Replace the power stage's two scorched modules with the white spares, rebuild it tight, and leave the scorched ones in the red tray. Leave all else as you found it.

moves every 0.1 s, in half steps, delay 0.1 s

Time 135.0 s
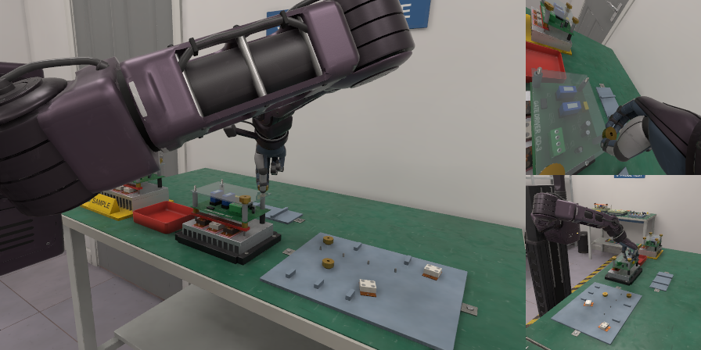C514 R502550425500600499490501599014t514527604i520553604m505553604r492533549l482533544e525487342

R499498502500408500500
R499498502502402501500
R500498500502392501500t499515495r500501499l500501499
R500498500502384501500e481548575
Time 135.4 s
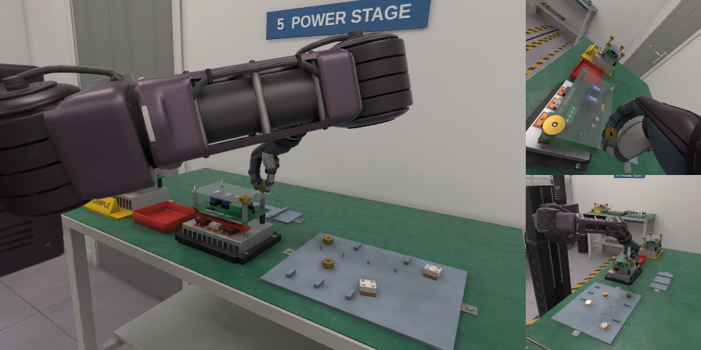C514 R502550425501600499440501580014t514526603i520553604m505553604r492534548l482534543e528498343

R497498501500406500500
R496498500499448502500
Rt498515495r499501500
R498498499500498500500
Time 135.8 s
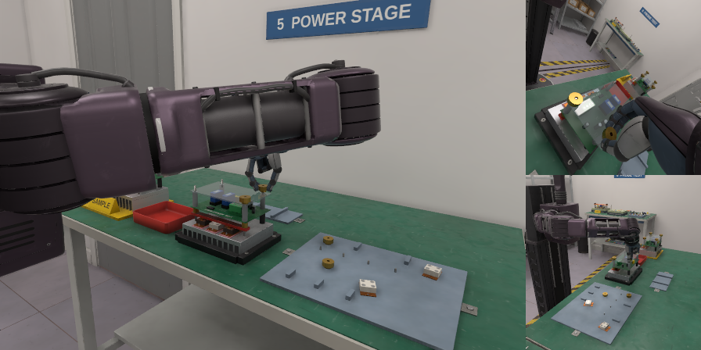C514 R502550425500600500405500533014t513526603i520553604m506553604r492535547l482535542e524505354

Rt498509498i499495499m500496499
Rt499506498i499497499m500497499
R497498501500498500500t500502500i500499500m500499500
R497498501500506500500t500499500i500501500m500501500
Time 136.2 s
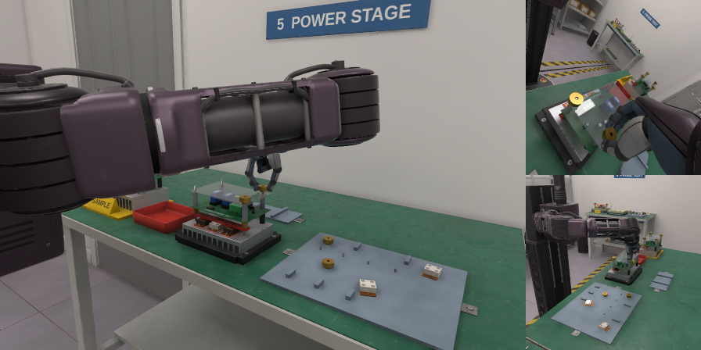C514 R502550425500600500405500532015t512526604i520553605m506554605r491536547l482535542e524505354

R497500501498548499500t500497500i500503500m500503500
R498500499499590497500e524468433
R499498497501612498500
R497496498503612499500t500498500r500499502l500499502e503426444
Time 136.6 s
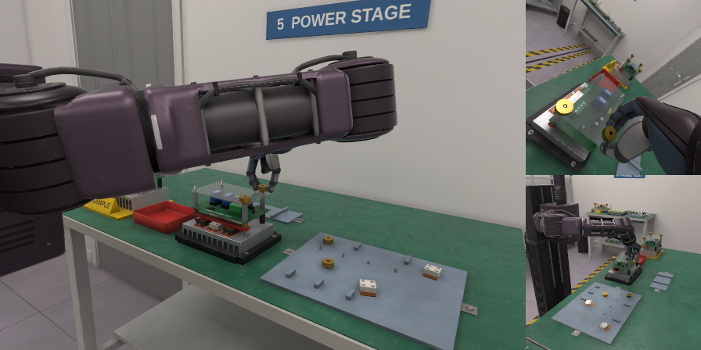C514 R502551425501600499418501557020t513523604i520556605m506556605r491536547l482535542e527502348

R496498500502604501500m500501500r500499504l500499503
R495498501501590503500e476412490
R496498500501582503500l501499502e476434502
R497498498499586502500i500501500r500500502l501499502e486470508
